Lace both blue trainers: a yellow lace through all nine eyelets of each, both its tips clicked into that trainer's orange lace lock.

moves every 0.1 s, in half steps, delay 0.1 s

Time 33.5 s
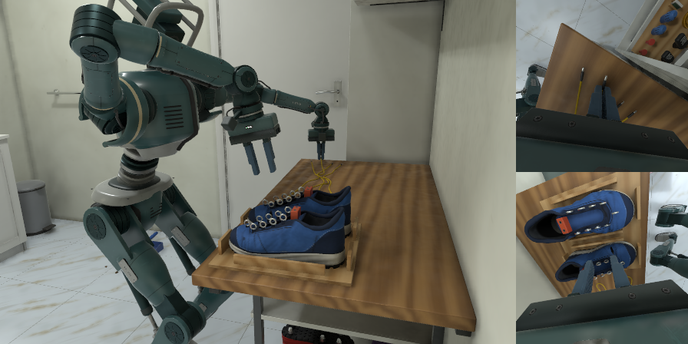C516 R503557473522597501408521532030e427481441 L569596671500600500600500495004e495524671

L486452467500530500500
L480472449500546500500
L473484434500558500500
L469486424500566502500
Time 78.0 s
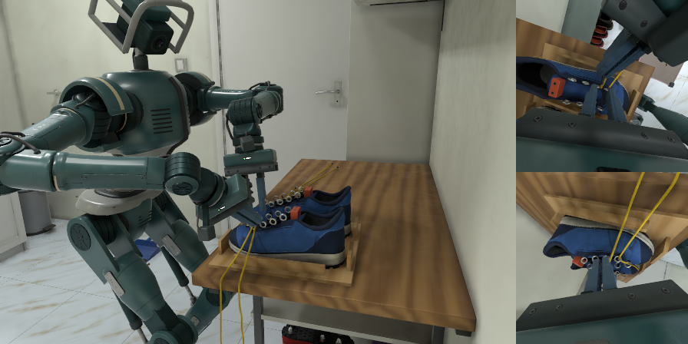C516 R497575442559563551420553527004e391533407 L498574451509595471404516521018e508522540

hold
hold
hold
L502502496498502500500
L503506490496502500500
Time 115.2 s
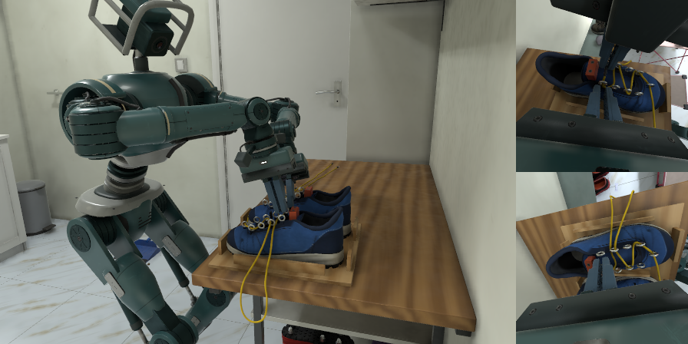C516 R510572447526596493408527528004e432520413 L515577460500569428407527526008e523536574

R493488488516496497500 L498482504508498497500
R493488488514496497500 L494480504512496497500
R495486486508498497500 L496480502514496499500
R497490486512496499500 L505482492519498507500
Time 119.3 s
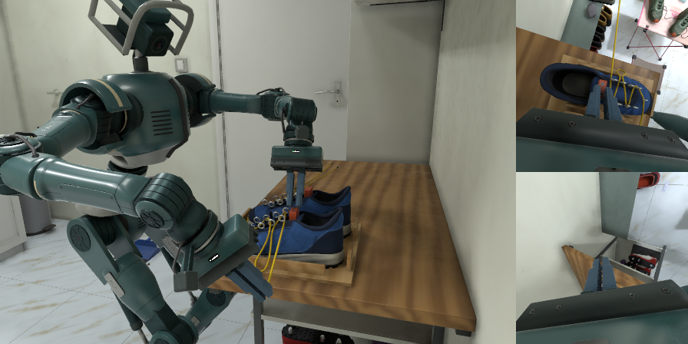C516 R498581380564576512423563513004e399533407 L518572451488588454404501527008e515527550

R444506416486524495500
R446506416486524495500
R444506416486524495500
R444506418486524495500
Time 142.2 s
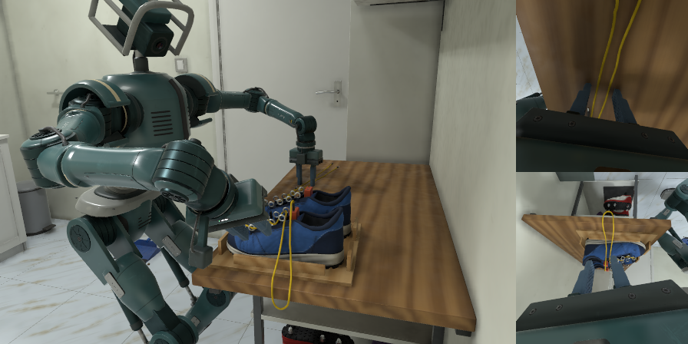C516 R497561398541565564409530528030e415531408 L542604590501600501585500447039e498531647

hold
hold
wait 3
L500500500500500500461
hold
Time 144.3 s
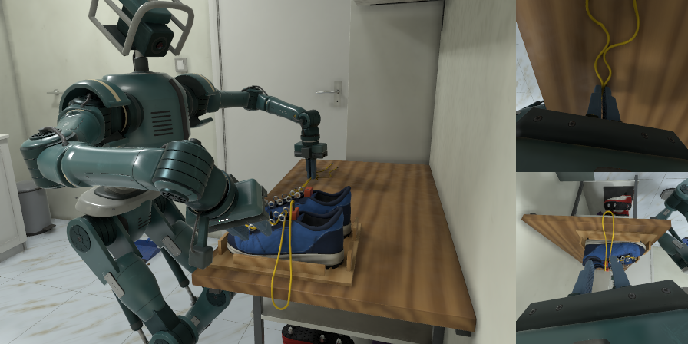C516 R497561398541565564409530528030e415531408 L551599600506600506582498442005e496530649

L550496549515514487500
L550496551515514489500
L552496550515514489500
L554496550515512487500
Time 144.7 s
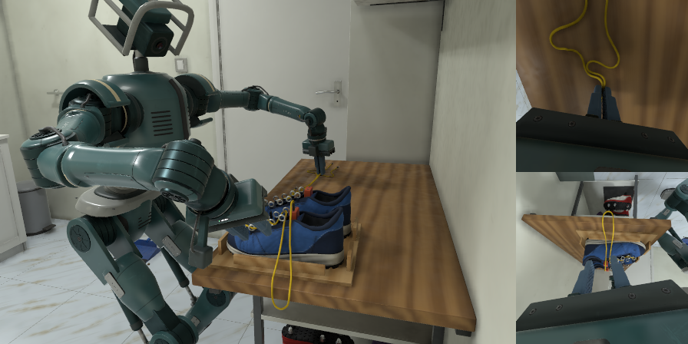C516 R497561398541565564409530528030e415531408 L560598609514598514576498435005e496530649

L556496550513510487500
L556498548511508489500
L556500548511506489500
L555500546511506489500
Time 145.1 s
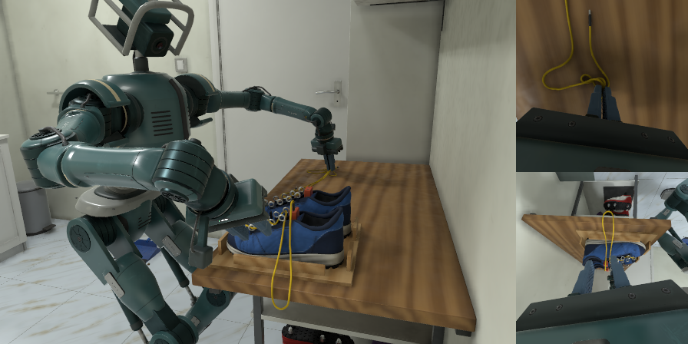C516 R497561398541565564409530528030e415531408 L572598619523595521571498430005e497531647

L554498548509506489500
L555498546509506489500
L555500546509504489500
L555500546509504489500e515502485
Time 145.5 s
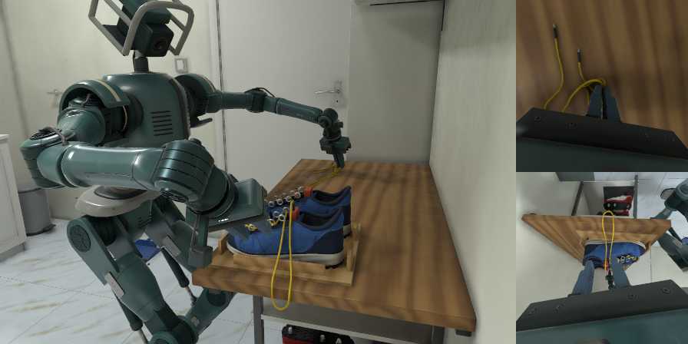C516 R497561398541565564409530528030e415531408 L584598629531591527568498427005e500532645

L553500546509506489500e515500485
L553500546509506491500
L549506543508504493500
L545512537
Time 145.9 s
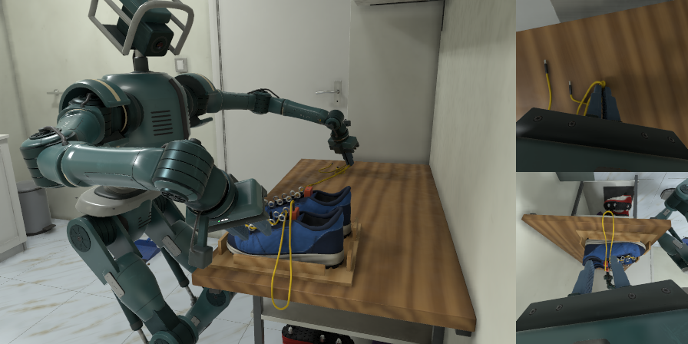C516 R497561398541565564409530528030e415531408 L596598640538587532565499424005e505533640

L534514530
L526514522500500498500
L515508511
hold
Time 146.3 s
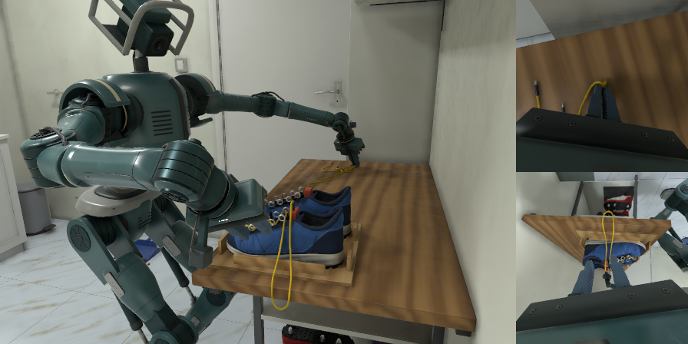C516 R497561398541565564409530528030e415531408 L602601645539586532565499424005e508536635

L500500500
hold
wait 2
L500500500500500500515
hold
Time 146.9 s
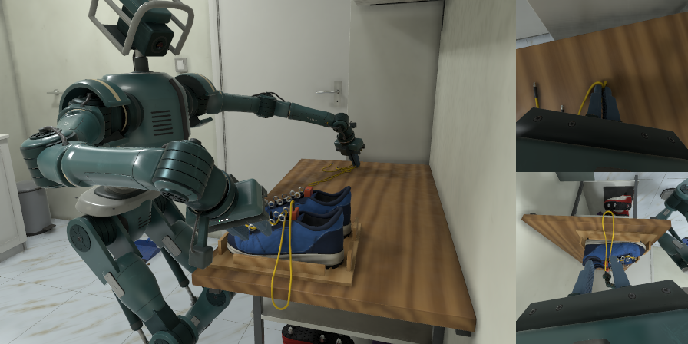C516 R497561398541565564409530528030e415531408 L602601645539586532565498424006e508536635

hold
hold
L500496498
L500488500
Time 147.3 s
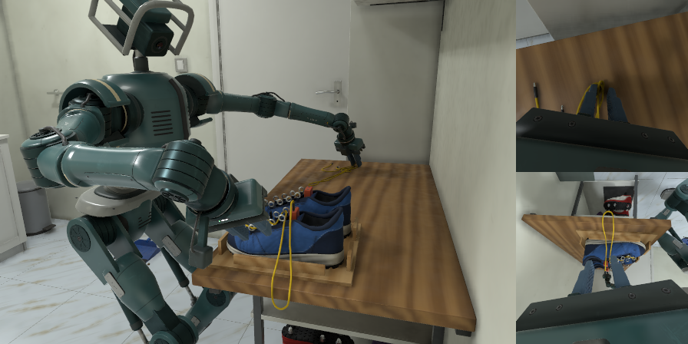C516 R497561398541565564409530528030e415531408 L602601645539586532565498424020e508536635

L500476500500500500506
L500468500
L498450498500500500513
L492428495
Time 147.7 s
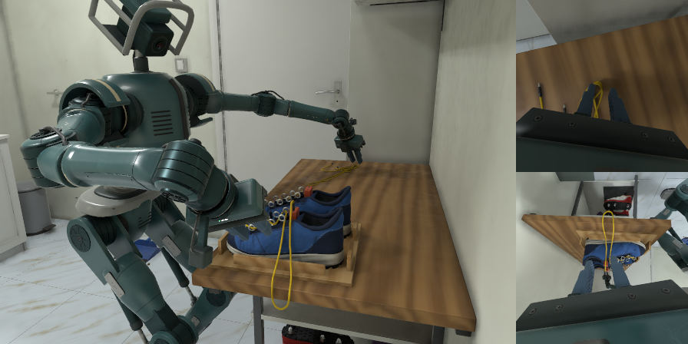C516 R497561398541565564409530528030e415531408 L602597645539586532565499424026e508534636

L479434483498498502522
L465468464494496504500
L450498445491492509500
L437508430487488511500
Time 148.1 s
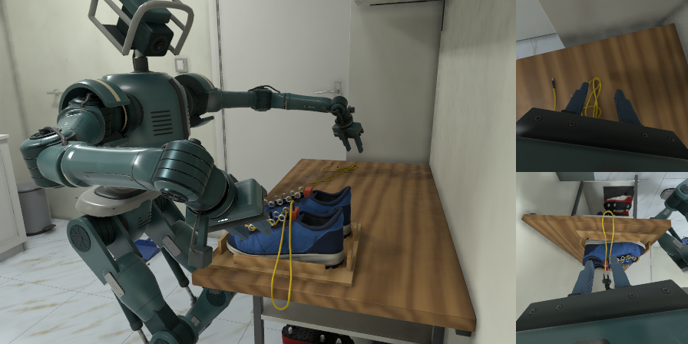C516 R497561398541565564409530528030e415531408 L598585641538587531566498425052e505530641

L428508421485486511500
L422508417485486513500
L422508415483486513500
L422508415483486513500
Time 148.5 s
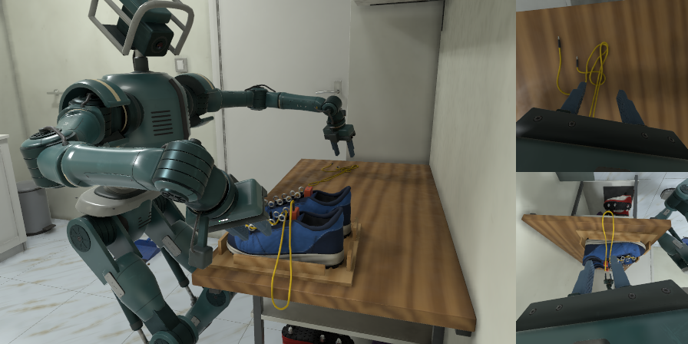C516 R497561398541565564409530528030e415531408 L581586623527593525574496432056e500529645

L422508415483486513500e494494506
L424506415483488515500e498494502
L424506413483488515500e500500500
L422508413483486513500e502504498
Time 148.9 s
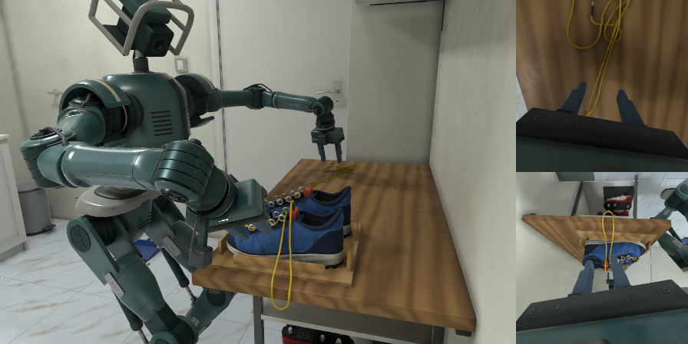C516 R497561398541565564409530528030e415531408 L567587608518597517579495439056e499529646

L422508413483486513500e506500496
L424506413483486513500
L428506419485488513500
L437506430487490513500
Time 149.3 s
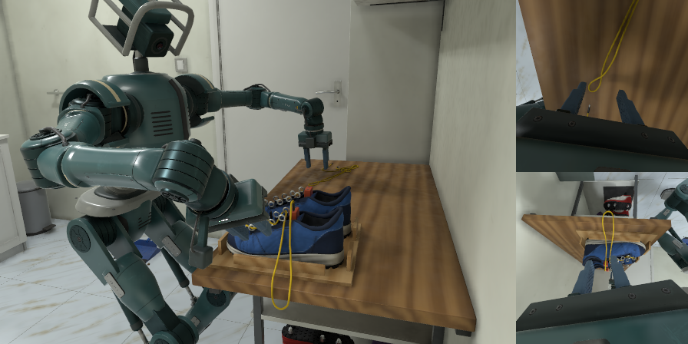C516 R497561398541565564409530528030e415531408 L551589590509599507585496448056e500529645

L454514449489492509500
L472530468
L487542485496498504500
L496540494
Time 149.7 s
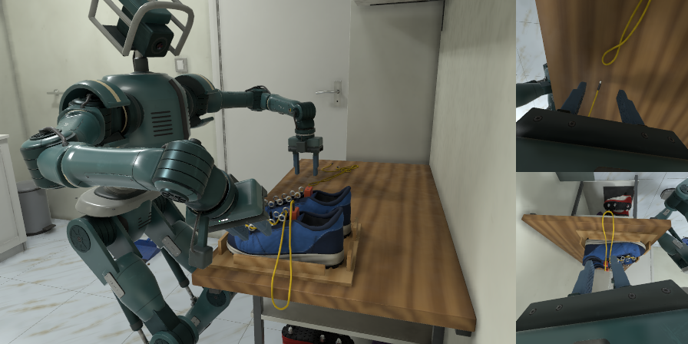C516 R497561398541565564409530528030e415531408 L540593579502600500588498453056e502531643

L500530498
L500514500
hold
hold
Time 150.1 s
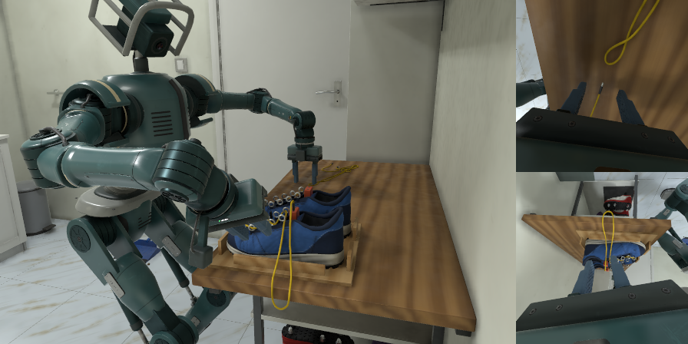C516 R497561398541565564409530528030e415531408 L540598578501600499588499453056e502532643

hold
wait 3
Re500492500 L495510490502506500462e506494494
L489518483502512500500
L487520481502512500500
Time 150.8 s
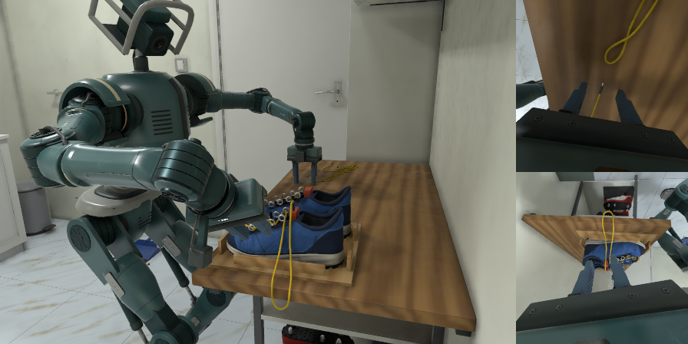C516 R497561398541565564409530528030e415531408 L539599577501600500587499451048e503532642

L489516485500510500500
L495508490
hold
L500500500
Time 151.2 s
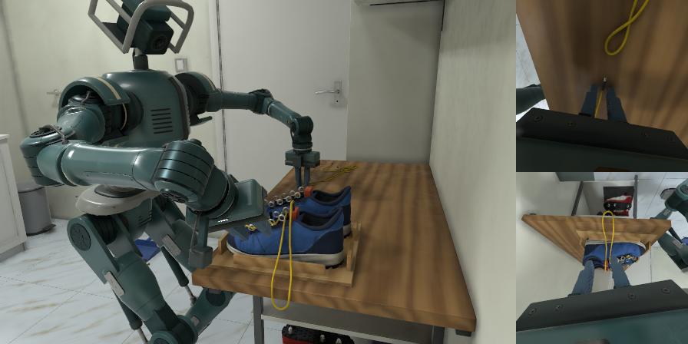C516 R497561398541565564409530528030e415530408 L538602575501600500584499446018e504533640

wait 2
L500502498
L498506496
L498508496
L498508496
L500508496
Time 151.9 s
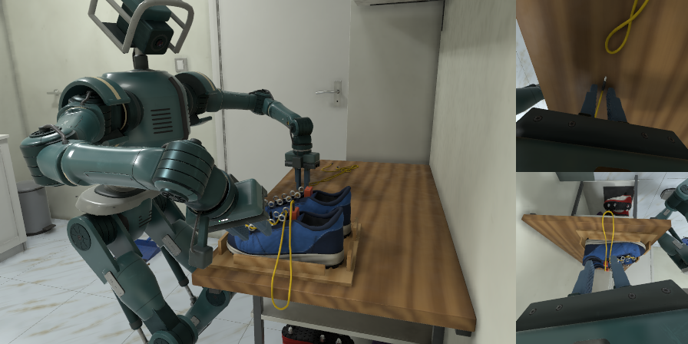C516 R497561398541565564409530528030e415530408 L537603574501600500584499446018e505533640

L500508496
L498508496
L500500500
hold
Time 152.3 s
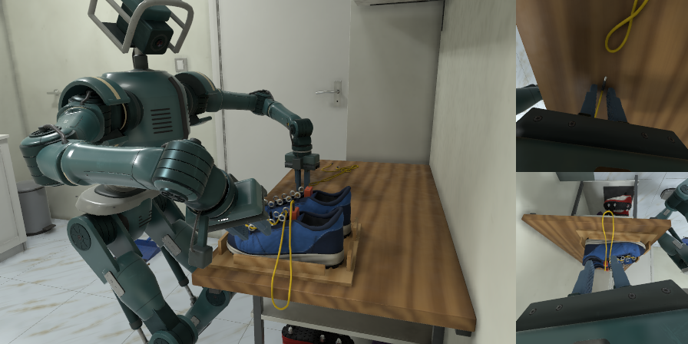C516 R497561398541565564409530528030e415530408 L537604574501600500584499446018e505534640

hold
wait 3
L500500500500500500482
hold
hold
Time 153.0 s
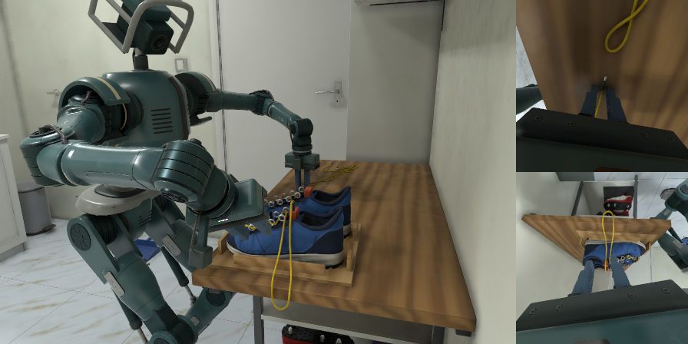C516 R497561398541565564409530528030e415530408 L537604574501600500584499446014e505534640

hold
hold
hold
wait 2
L500470500
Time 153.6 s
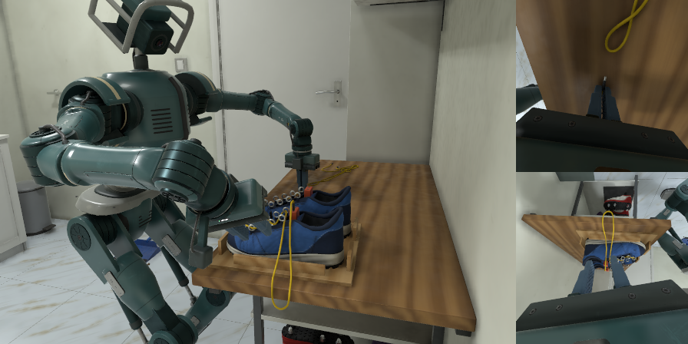C516 R497561398541565564409530528030e415530408 L537604574501600500584499446004e505534640

L498440498500502498500
L493414492500508494500
L489402485501516490500
L482396473501524482500
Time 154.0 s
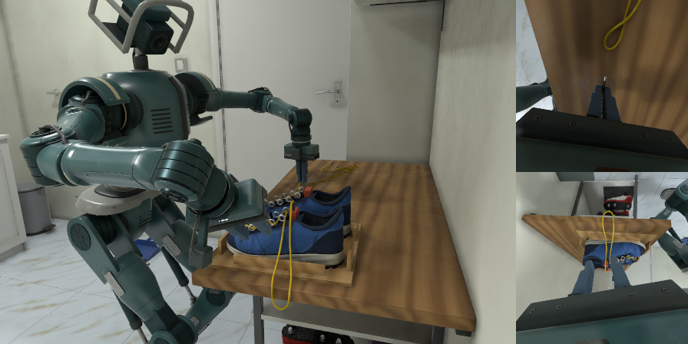C516 R497561398541565564409530528030e415530408 L537593573503600500583497444004e504531641

L478398466500530478500
L475400464500534476500
L475400462500534476500
Re500500500 L475398462498534476500e515466483
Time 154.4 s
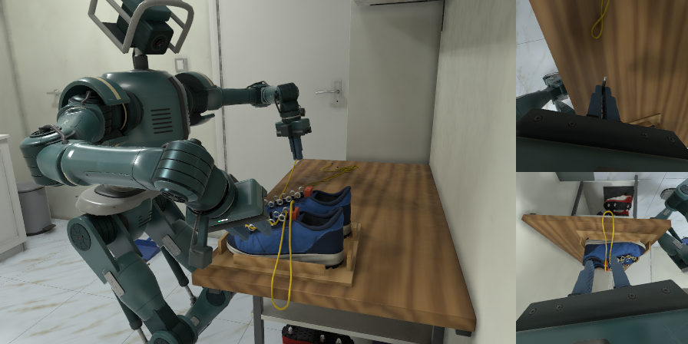C516 R497561398541565564409530528030e415530408 L532571567518598498568486428004e505526640

L475398462498534476500
L473398462500534476500
L473400462500534476500
R498500500 L473398458500536476500
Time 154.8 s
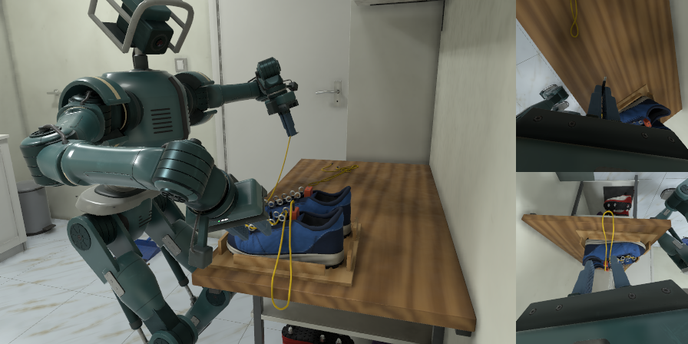C516 R497561398541565564409530528030e415530408 L526547558536593489541474413004e510517634

R494502502498500500486 L473400456500536474500
R490504503496502502500 L471402452500536474500e519450459
R486504505494502504500 L468404450500538474500e509438461
R480506507492502505500 L468404446500538474500e503432464
